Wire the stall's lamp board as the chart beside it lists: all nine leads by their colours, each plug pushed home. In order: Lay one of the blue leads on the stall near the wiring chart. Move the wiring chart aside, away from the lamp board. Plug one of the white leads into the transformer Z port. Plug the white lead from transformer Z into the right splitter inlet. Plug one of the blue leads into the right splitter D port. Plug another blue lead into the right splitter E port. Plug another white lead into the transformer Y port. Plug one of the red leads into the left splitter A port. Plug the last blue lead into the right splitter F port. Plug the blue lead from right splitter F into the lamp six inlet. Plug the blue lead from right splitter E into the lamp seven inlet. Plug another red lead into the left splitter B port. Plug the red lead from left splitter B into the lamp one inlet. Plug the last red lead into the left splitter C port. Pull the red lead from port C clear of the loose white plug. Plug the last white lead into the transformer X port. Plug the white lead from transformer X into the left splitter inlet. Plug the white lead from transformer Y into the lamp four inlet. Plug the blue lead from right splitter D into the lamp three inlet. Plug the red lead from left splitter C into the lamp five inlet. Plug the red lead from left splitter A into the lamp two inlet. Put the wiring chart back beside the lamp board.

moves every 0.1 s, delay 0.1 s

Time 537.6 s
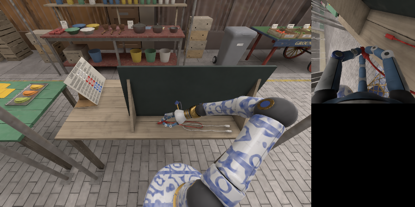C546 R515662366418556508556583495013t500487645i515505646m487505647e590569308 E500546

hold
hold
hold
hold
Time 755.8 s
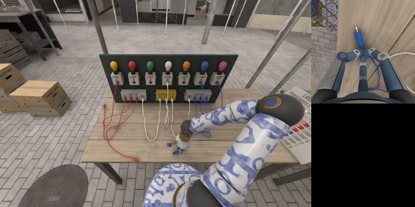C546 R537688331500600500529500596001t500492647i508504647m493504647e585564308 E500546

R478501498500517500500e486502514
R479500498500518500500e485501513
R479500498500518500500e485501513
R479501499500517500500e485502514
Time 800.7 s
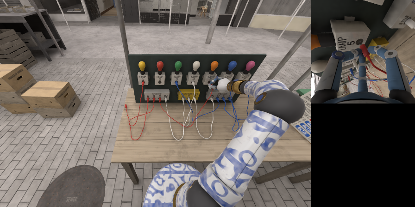C546 R597625418468552579481578441011t500489644i519510646m493501644e582559304 E500546

hold
R500499502501499500500m507500497
R501499505502498500500i492496496
R501500506
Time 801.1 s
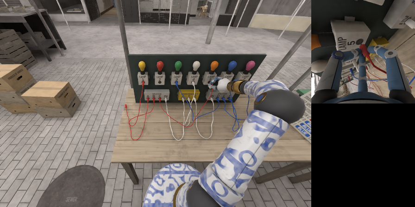C546 R597625419467551579482579442011t500489644i519510646m493501644e583560305 E500546

R500500505
R499499504
R500499503
Ri493495497
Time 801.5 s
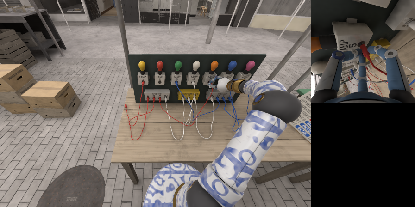C546 R597625421466551579482579442010t500489644i518511645m493502644e583561306 E500546

Rt500501500
hold
hold
R500499502t500503499i491493496m510499495
R500499503i490493495
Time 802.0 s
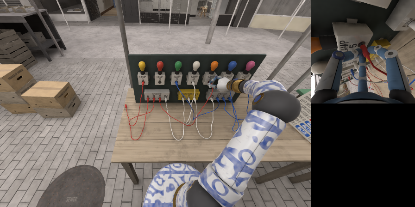C546 R597625421466551579482579442010t500490644i518511645m493502644e583561306 E500546

hold
R500500504m510498495
R500500505
R500500505
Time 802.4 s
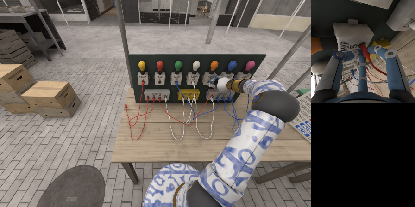C546 R597625422466551579482579442009t500490644i518511645m493502644e583561307 E500546

hold
hold
R500501502t500501500i495496498m505499498
R500501500t500499500i500499500m501500500
Ri501500500m499500500
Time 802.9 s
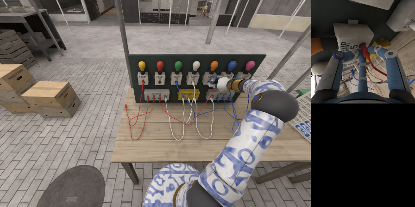C546 R598625422466551579482579442010t500490644i518512645m493502645e583561307 E500546

Rt500498500i501501500m499501500
Rt500498500i501501500m498501500
R500500500501501500500t500497500i502501500m498502500
R500501499504504501500t500490501i508503500m489508500
